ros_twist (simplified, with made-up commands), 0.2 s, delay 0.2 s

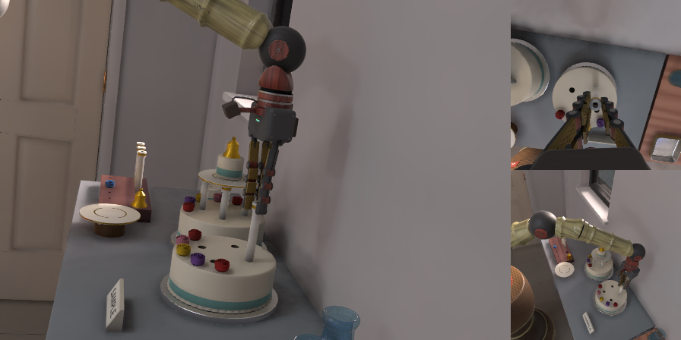R 545 -546 205, 0 0 -100, -19 -98 0, 19. Base. Camera -106 -1398 509, 58 78 -22, 81 -56 15

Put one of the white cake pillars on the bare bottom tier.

twist: {linear: {x: -0.003, y: 0.003, z: -0.050}, angular: {x: 0.00, y: 0.00, z: 0.00}}
gripper: {position: 0.011}
cmd_vel: {linear: {x: 0.000, y: 0.000}, angular: {z: 0.00}}
